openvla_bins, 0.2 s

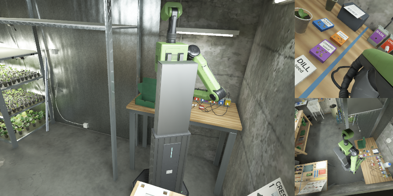R 362 98 1680, -10 93 34, 13 -33 93, 0, tips 18 38 107, 20 52 109, 6 45 63, -10 43 56. Base. Camera 1688, 4 -92 -40

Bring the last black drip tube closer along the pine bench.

122 153 121 119 131 133 0 128 128 128 128 128 128 128 128 128 128 128 128 128 128 128
